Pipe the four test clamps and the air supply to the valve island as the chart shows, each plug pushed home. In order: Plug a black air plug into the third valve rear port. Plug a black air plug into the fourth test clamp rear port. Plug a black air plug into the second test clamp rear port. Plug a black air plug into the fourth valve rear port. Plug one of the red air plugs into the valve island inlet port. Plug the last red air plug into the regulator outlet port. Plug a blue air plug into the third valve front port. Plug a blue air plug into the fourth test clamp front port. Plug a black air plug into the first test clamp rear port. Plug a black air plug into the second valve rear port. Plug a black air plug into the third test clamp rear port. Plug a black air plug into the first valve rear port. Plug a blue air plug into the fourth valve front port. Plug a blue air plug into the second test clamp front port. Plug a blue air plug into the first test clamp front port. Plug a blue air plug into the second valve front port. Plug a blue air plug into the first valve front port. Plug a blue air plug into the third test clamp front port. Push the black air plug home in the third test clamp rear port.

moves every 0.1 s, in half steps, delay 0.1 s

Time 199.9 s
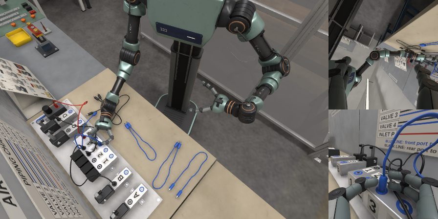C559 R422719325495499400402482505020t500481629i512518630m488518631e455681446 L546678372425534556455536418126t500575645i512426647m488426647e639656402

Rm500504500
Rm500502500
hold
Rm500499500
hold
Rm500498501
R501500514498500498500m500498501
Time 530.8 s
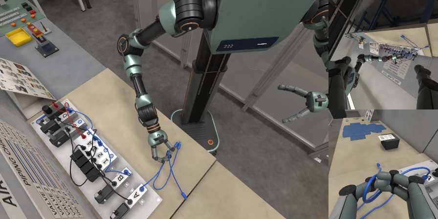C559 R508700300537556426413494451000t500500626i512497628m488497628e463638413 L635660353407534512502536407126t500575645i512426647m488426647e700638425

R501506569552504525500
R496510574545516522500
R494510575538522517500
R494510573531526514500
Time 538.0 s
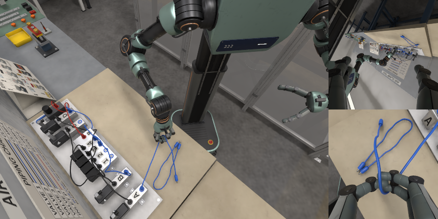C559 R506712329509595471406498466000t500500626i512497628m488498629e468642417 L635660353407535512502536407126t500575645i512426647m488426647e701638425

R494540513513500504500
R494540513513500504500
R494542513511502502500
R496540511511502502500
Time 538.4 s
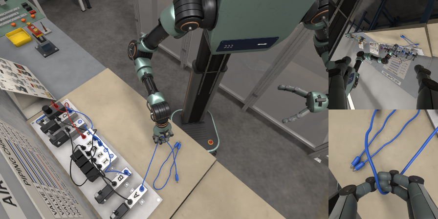C559 R504721331506598480406499465000t500500626i512497628m488498629e476648417 L635660352407535512502536407126t500575645i512426647m488426647e701638425

R491532498
R488520482t500511491m500488491
R493512483t500503501i500500503m500500502
Rt500478515i500527515m500524513
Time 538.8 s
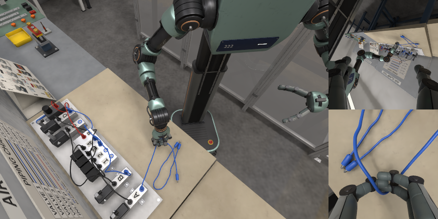C559 R502727330505599485406499466000t500500626i512497628m488497629e480652414 L636660353407535512502536407126t500575645i512426647m488426647e701638425

R500500500t500459519i500538516m500544517
Rt500455516i500545513m500542513
Rt500467506i500533505m500543504
Rm500527500
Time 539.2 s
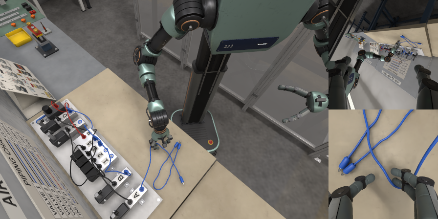C559 R502728329505599485406499466047t500467645i512530645m488532646e480653413 L636660353407535512502536407126t500575645i512426647m488426647e701638425

Rm500509500
Rm500496500
hold
Rm500495500
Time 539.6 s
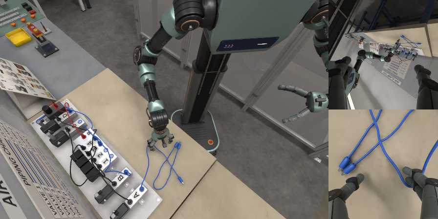C559 R502728329505599484406499466082t500451645i512548646m488553646e480653413 L636660353407535512502536407126t500575645i512426647m488426647e701638425

hold
hold
hold
R500480502
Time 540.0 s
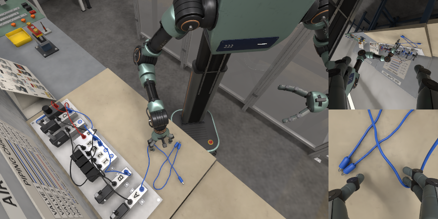C559 R502728329505599484406499466080t500451645i512548646m488549646e480653413 L636660353407534512502536407126t500575645i512426647m488426647e701638425

R500462502
R498454502
R498454502
R498456502
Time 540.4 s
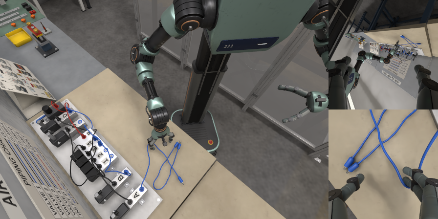C559 R502722328505599484406499466080t500451645i512548646m488548646e476650413 L636660353407534512502536407126t500575645i512426647m488426647e701638425

R500456502
R500454502
R500458502
R500472502
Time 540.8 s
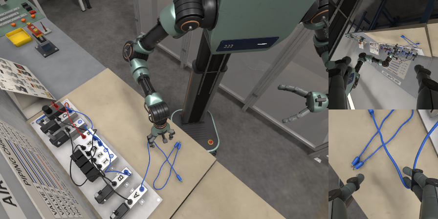C559 R502713329505599484406499466080t500451645i512548646m488548646e469644411 L635660353407534512502536407126t500575645i512426647m488426647e701638425

hold
hold
hold
hold
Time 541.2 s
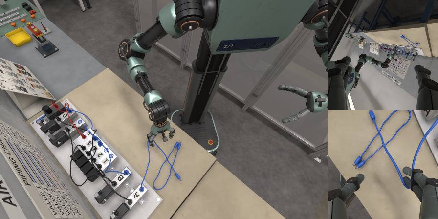C559 R502709329505599484406499466080t500451645i512548646m488548646e466642410 L635660353407534512502536407126t500575645i512426647m488426647e701638425

R502514502t500498500i500502500m500502500
R506528501t500489500i500510500m500510500
R508534500t500484500i500518500m500518500
R509534502t500481500i500517500m500517500
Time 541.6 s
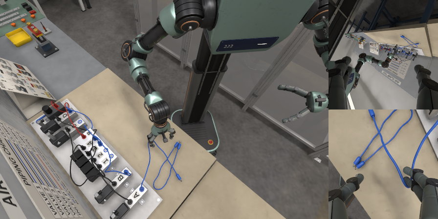C559 R502712328505599484406500466085t500448645i512551646m488551646e470645411 L635660353407535512502536407126t500575645i512426647m488426647e701638425

R511536502i500513500m500513500
R510536500m500506500
R508536500t500497500
R506532501
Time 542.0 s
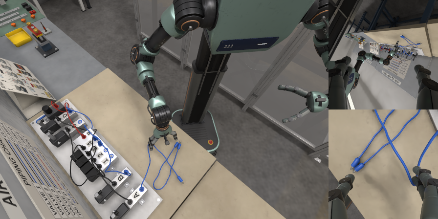C559 R505720328505599484406500466123t500430645i512569647m488570646e478651413 L636660353407535512502536407126t500575645i512426647m488426647e701638425

R504520501
R502506500
R506496491t500501500
R513492481
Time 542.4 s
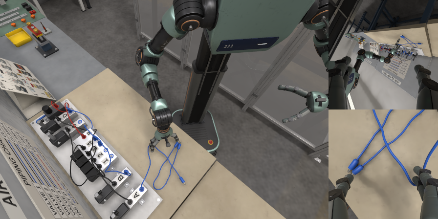C559 R506725328505599484406500466125t500428645i512570647m488570647e483654413 L636660353407535512502536407126t500575645i512426647m488426647e701638425

R517490474
R517488472
R512476479
R506464489
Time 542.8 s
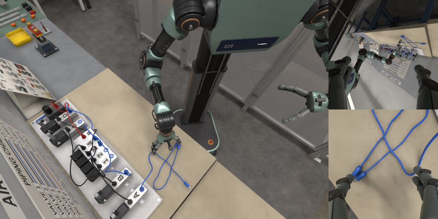C559 R509723323505599484406499466124t500429645i512570647m488570647e488658409 L636660353407535512502536407126t500575645i512426647m488426647e701638425

R502456491
R503456493
R502456491
R502458491
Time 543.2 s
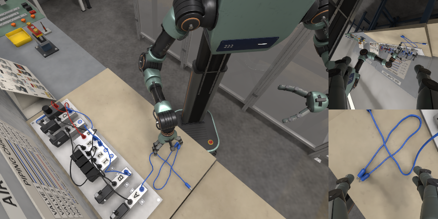C559 R510715321505599484406499466124t500429645i512570647m488570647e486657406 L635660353407534512502536407126t500575645i512426647m488426647e701638425

R503472493
R500490500
hold
hold
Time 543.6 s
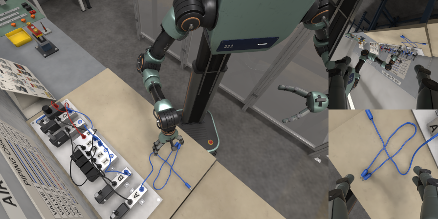C559 R511710319505599484406499466124t500429645i512570647m488570647e484657404 L636660352407534512502536407126t500575645i512426647m488426647e701638425

R510498488496484501500t500504500i500496500m500496500
R519498472494468501500t500512500i500488500m500488500
R523498463492458502500m500488500
R523500461491452504500t500509500i500489500m500489500
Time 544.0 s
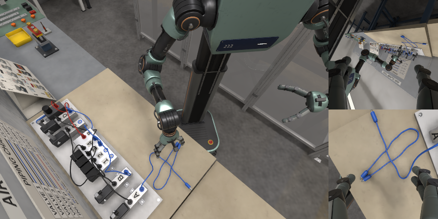C559 R513709316507598483410498456114t500434646i512565647m488565647e487658402 L635660353407535512502536407126t500575645i512426647m488426647e701638425

R523502461491444506500t500506500i500489500m500489500
R523504463489440508500t500505500i500489500m500488500
R522504465489438508500t500505500i500489499m500488498
R520506468492436510500t500506500i500489494m500488493
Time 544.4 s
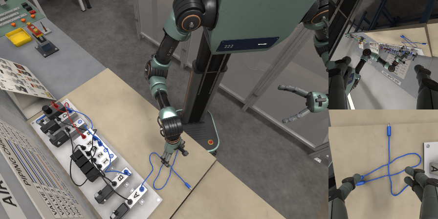C559 R518710307510597480434491425089t500445646i512551647m488550647e495662397 L636660352407535512502536407126t500575645i512426647m488426647e701638425

R520506468490434512500t500508500i500488489m500487487
R519508470490434512500t500509498i500487485m500488486
R517508472492436512500t500509494i500489489m500490490
R515508475492436514500t500509491i500490494m500490496
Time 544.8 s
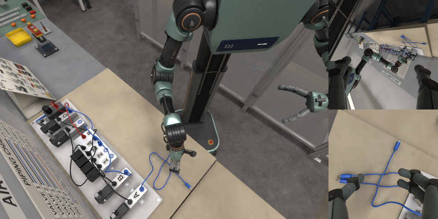C559 R522712300512597479476482405064t500453645i512535636m488533635e501664391 L636660353407535512502536407126t500575645i512426647m488426647e701638425

R516508477492434514500t500510488i500490499m500494499
R516510477492434514500t500511489i500495500m500495500
R514510477492436514500t500509493i500495500m500495500
R514508479494436513500t500507497i500497500
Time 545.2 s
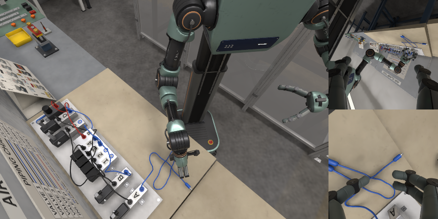C559 R526714295513597480524477406040t500466633i512523631m488524631e507664385 L636660353407535512502536407126t500575645i512426647m488426647e701638425

R512510479494436513500t500506499m500497500
R512510479494436513500t500505500
R512510479494434513500t500504499i500499499
R513510481494434513500t500506498i500496498m500496498
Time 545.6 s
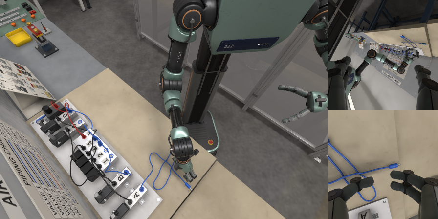C559 R529717290512598482566478428029t500475629i512521631m488520631e512664380 L636660353407534512502536407126t500575645i512426647m488426647e701638425

R513510481496434513500t500501500i500499500m500499500
R511510482496436513500t500504499i500496499m500496499
R511510482496436511500t500500501i500501501m500502501
R511510484498434511500
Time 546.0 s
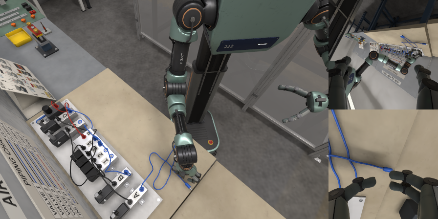C559 R532719286511598485593484466023t500478629i512518630m488518630e516663374 L636660353407534512502536407126t500575645i512426647m488426647e701638425

R509510484498434513500
R511510484498434511500
R509510484500436510500i500501500
R509510484502436510500
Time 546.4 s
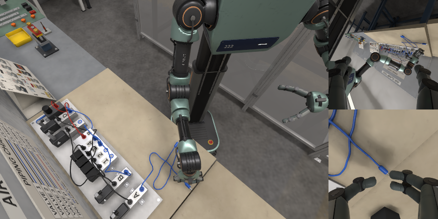C559 R534722282510599488599492513024t500479629i512519631m488520631e520661368 L636660353407534512502536407126t500575645i512426647m488426647e701638425

R508508486502440508500
R508508488503448506500
R506508489503452506500
R504506491503460504500
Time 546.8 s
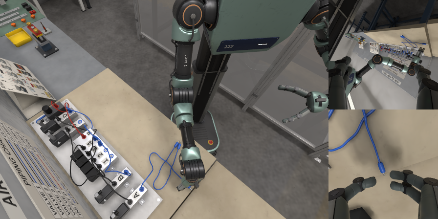C559 R536724279508600494584497553024t500479629i512520631m488520631e523658361 L636660353407534512502536407126t500575645i512426647m488426647e701638425

R501502496500476502500
hold
R498498502500500500500
R499498504
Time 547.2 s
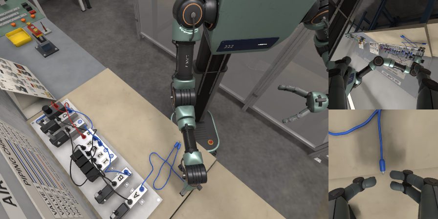C559 R537725277507600496573498569024t500479629i512520631m488520631e524657358 L636660352407534512502536407126t500575645i512426647m488426647e701638425

R497502505500500500500
R490524512500496500500
R481546518500494500500
R485548517
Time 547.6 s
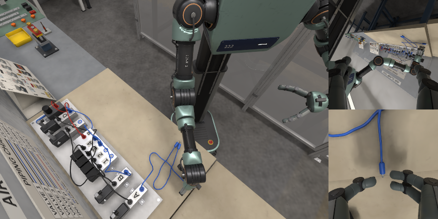C559 R536729279507600497572497570024t500479629i512520631m488520631e524657359 L636660353407534512502536407126t500575645i512426647m488426647e701638425

R491534508
R498518502
hold
hold
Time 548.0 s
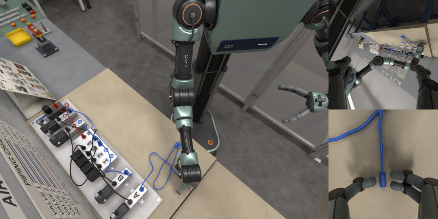C559 R534735280507600497571497570024t500479629i512520631m488520631e523657359 L636660353407535512502536407126t500575645i512426647m488426647e701638425

hold
hold
hold
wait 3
R496508501500498500500
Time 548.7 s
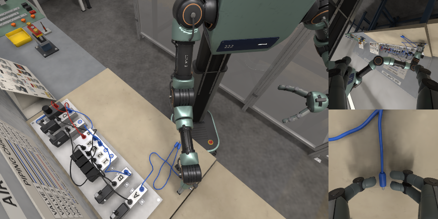C559 R534735280507600497571497570024t500479629i512520631m488520631e523657359 L636660353407534512502536407126t500575645i512426647m488426647e701638425

R496516501
R498518500
R500514500
hold
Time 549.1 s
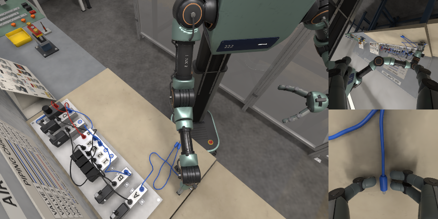C559 R534738280507600497570497571024t500479629i512520630m488520631e523656358 L636660353407534512502536407126t500575645i512426647m488426647e701638425

Rt500500501
hold
Rt500504501i500497501m500496500
R499504504i500496501m500495500
R499504504t500504501i500496501m500495500
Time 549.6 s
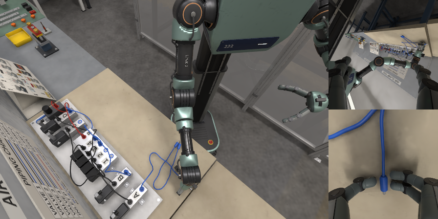C559 R534738280507600497570498571022t500480629i512519630m488520631e523656357 L636660353407534512502536407126t500575645i512426647m488426647e701638425

Rt500503501i500496501m500495500
Ri500496501m500495500
Rt500503501i500496501m500495500
Rt500503500i500496501m500495500
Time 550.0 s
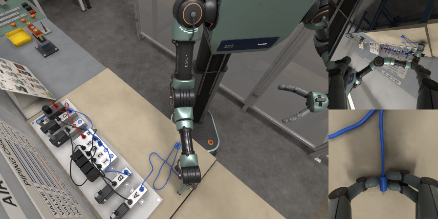C559 R534738280507600497570498571012t500484629i512514630m488514631e523656357 L636660353407534512502536407126t500575645i512426647m488426647e701638425

Rt500498500i500496500m500500499
Rt500502498i500498499m500497498
Rt500510494i500493496m500491495
Rt500517490i500489494m500486492
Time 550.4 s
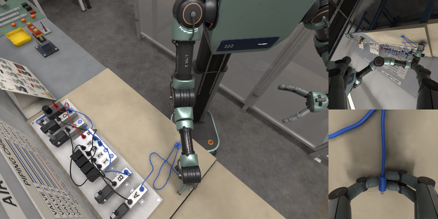C559 R534738280507600497570498571010t500484629i512511630m488512631e523656357 L636660353407534512502536407126t500575645i512426647m488426647e701638425

Rt500518489i500486492m500484491
hold
Ri500486493
hold
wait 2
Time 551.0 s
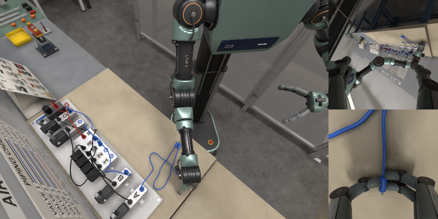C559 R534739280507600497570497571006t500487628i512510629m488511630e523656357 L636660353407534512502536407126t500575645i512426647m488426647e701638425

hold
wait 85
R491486504496498503500
R483470509491496506500
R471460516482494512500t500515490
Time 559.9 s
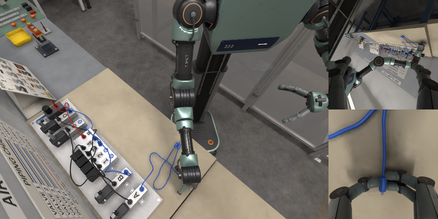C559 R534738280506600496570498571006t500487628i512510629m488511630e523657358 L636660353407534512502536407126t500575645i512426647m488426647e701638425

R458460523473490518500t500513493i500489495m500487494
R439454532470488526500t500514491i500488493m500486492
R430450536472486534500t500516490i500486492m500484491
R422448540475486540500t500517489i500485492m500483490
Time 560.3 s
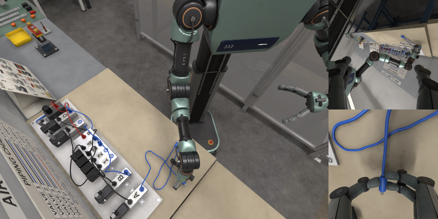C559 R525729284495598480564519574006t500487628i512510630m488511631e520663374 L636660353407534512502536407126t500575645i512426647m488426647e701638425

R420450540479488541500
R417454545486488543500
R415458547491488547500i500485491
R416462549495488548500
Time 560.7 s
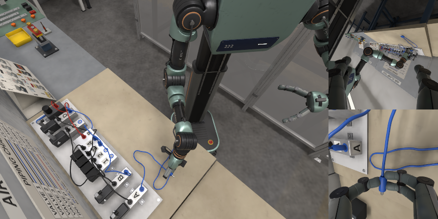C559 R508719292470588464547546575006t500487628i512510630m488510631e515666392 L636660353407534512502536407126t500575645i512426647m488426647e701638425

R416466551499490549500
R415472553506490550500
R413478554510488553500
R412484552515488554500
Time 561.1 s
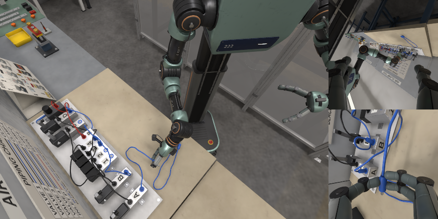C559 R490711302445573460522559578006t500487628i512510630m488510631e510665404 L636660353407534512502536407126t500575645i512426647m488426647e701638425

R410490552519488555500
R412496548523488555500
R409500546527488556500t500516490i500486492m500484491
R408504540529488553500t500513493i500489494m500487493
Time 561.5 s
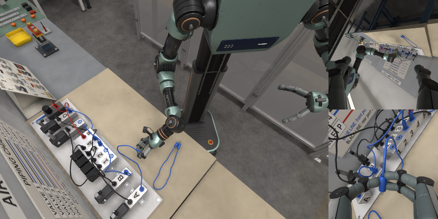C559 R471708312424553462492551586006t500487628i512510630m488510631e503663412 L636660353407534512502536407126t500575645i512426647m488426647e701638425

R407508533530490551500
R405512527532492551500
R403512517534494548500
R406510508531498543500
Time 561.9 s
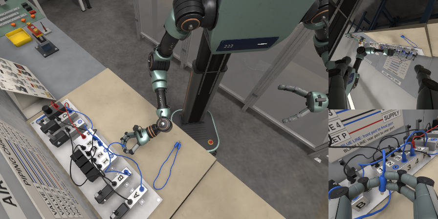C559 R451710319411529464471524593006t500487629i512510630m488510631e496661412 L636660353407534512502536407126t500575645i512426647m488426647e701638425

R413508501527502535500t500514492
R422506495524504528500t500516490i500487492m500485491
R433504493518506521500t500514492i500488494m500487493
R463502497511504512500
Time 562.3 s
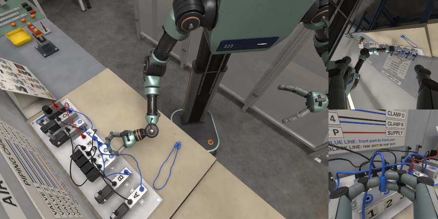C559 R433711319406511468468495595006t500487628i512510630m488510631e491660403 L635660353407535512502536407126t500575645i512426647m488426647e701638425

R486498501t500513492i500489494
hold
hold
hold
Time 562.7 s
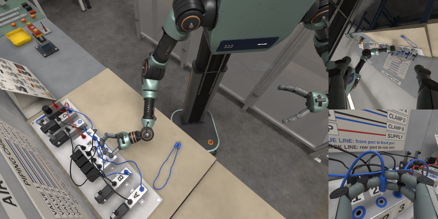C559 R428711318405507470470489595006t500487629i512510630m488511631e490660399 L635660353407535512502536407126t500575645i512426647m488426647e701638425

hold
R502502500
hold
hold
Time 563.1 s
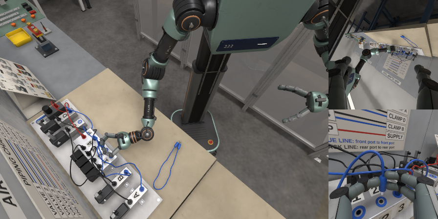C559 R428711318405507470470489595006t500487628i512510630m488511631e491660399 L635660353407535512502536407126t500575645i512426647m488426647e701638425

hold
hold
hold
R501502504497500505500
R503506504494500509500
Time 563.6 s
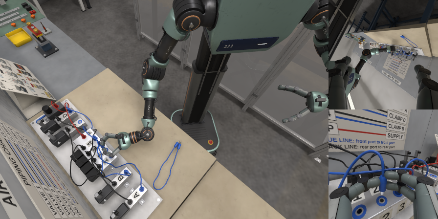C559 R428712318405507470470489595006t500487628i512510630m488511631e491660399 L635660353407535512502536407126t500575645i512426647m488426647e701638425

R505510503492502510500
R505508503494500509500
R503508504495500507500
R500510502
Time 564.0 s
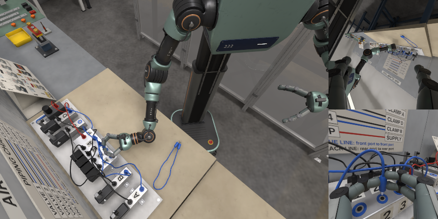C559 R429713319404500471471491595006t500487628i512510630m488511631e494661395 L635660353407535512502536407126t500575645i512426647m488426647e701638425

R498510502
R500510502
R500510502
R500510502
